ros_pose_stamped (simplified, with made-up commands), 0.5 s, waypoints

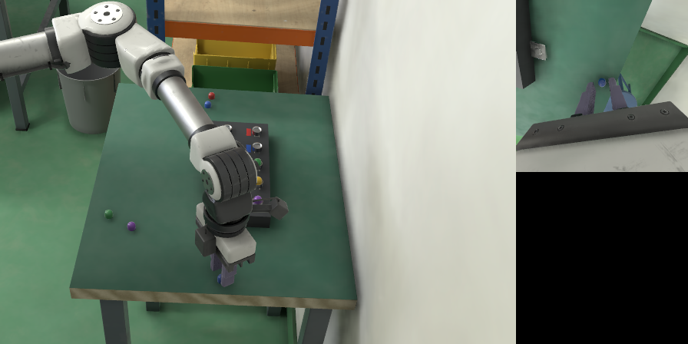R 736 -271 826, 0 0 -100, 31 -95 0, 26. Camera 577 -927 1701, 21 69 -69, 97 -22 8
pose: {position: {x: 0.7360, y: -0.2711, z: 0.8265}, orientation: {x: -0.988, y: -0.157, z: -0.002, w: 0.002}}
gripper: {position: 0.0255}

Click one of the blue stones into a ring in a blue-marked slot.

pose: {position: {x: 0.7360, y: -0.2712, z: 0.8181}, orientation: {x: -0.988, y: -0.157, z: -0.002, w: 0.002}}
gripper: {position: 0.0000}
